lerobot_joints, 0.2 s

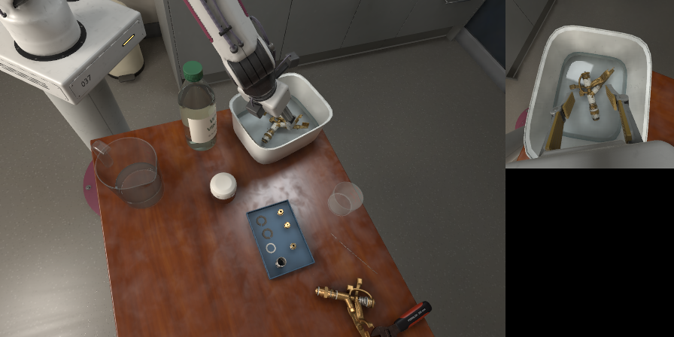R joints 0 45 96 -136 -35 64, 616 107 815, 18 40 -90, 97 -20 11, 72. Camera 715 -379 1440, -13 45 -89, 90 43 8
{"j1.pos": 0.3, "j2.pos": 45.4, "j3.pos": 96.4, "j4.pos": -136.2, "j5.pos": -35.0, "j6.pos": 64.3, "grip.pos": 50}

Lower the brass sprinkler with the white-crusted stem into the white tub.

{"j1.pos": 0.8, "j2.pos": 38.6, "j3.pos": 96.6, "j4.pos": -142.1, "j5.pos": -40.4, "j6.pos": 71.3, "grip.pos": 50}
